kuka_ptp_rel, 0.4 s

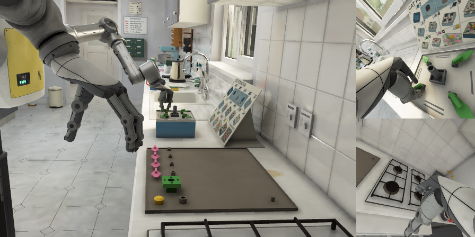R joints 67 108 -71 101 -88 48 -155, 547 -525 303, 0 0 -100, 98 -18 0, 104, tips 9 -10 133, 25 112 135, 6 113 135, -11 113 131. L joints 70 91 -104 121 39 -69 121, 541 531 116, -3 5 -100, -59 -81 -2, 10, tips 16 -32 134, 17 -69 135, 7 -48 77, -11 -43 71. Torso joints 850. Base. Camera 712 -1043 479, -6 97 -25, 100 7 3

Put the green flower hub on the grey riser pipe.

R: PTP_REL {A1 -0.02, A2 0.06, A3 -0.01, A4 0.06, A5 0.02, A6 -0.05, A7 0.00}
L: PTP_REL {A1 1.06, A2 1.54, A3 0.92, A4 1.25, A5 1.23, A6 -0.39, A7 -1.11}
L: GRIP(9.4)
L: SET_middle({middle_x 0.2, middle_y 0.0, middle_z 2.2})
